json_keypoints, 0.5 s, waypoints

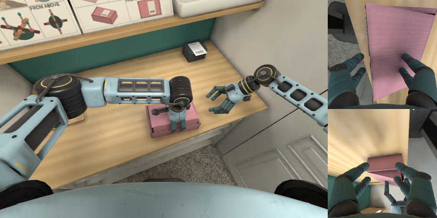R 463 -221 106, -1 61 -79, -100 -1 0, 54, tips 19 -35 131, 19 35 131, -19 35 132, -19 -36 131. L 392 -46 94, 8 1 -100, 97 21 8, 80, tips 18 49 131, 19 -47 131, -19 -48 131, -19 48 131. Base. Head 0 60. Camera 120 -2 648, 50 0 -86, 0 -100 0
{"right": {"points": [464.2, -295.0, 200.8, 500.6, -220.9, 106.1, 426.3, -221.5, 106.2], "thumb": [18.7, -35.4, 131.1], "index": [18.6, 35.1, 131.1], "middle": [-18.6, 35.0, 131.6], "ring": [-18.6, -35.8, 131.1]}, "left": {"points": [382.4, -48.0, 213.5, 440.4, -35.6, 97.8, 342.8, -56.9, 89.9], "thumb": [18.4, 49.0, 131.2], "index": [18.6, -47.3, 131.2], "middle": [-18.6, -47.7, 131.3], "ring": [-18.6, 48.0, 130.9]}, "base": [0.0, 0.0, 0.000], "head": [-0.001, 1.040]}

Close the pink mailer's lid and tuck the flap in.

{"right": {"points": [465.0, -295.1, 200.4, 501.5, -220.9, 105.8, 426.7, -221.6, 105.9], "thumb": [18.7, -35.9, 131.1], "index": [18.6, 35.7, 131.1], "middle": [-18.6, 36.0, 132.0], "ring": [-18.6, -35.4, 131.1]}, "left": {"points": [383.6, -48.6, 202.8, 428.6, -38.8, 83.6, 342.9, -57.9, 82.0], "thumb": [18.6, 43.2, 131.1], "index": [18.6, -36.8, 131.2], "middle": [-18.6, -37.9, 131.3], "ring": [-18.6, 37.6, 130.9]}}
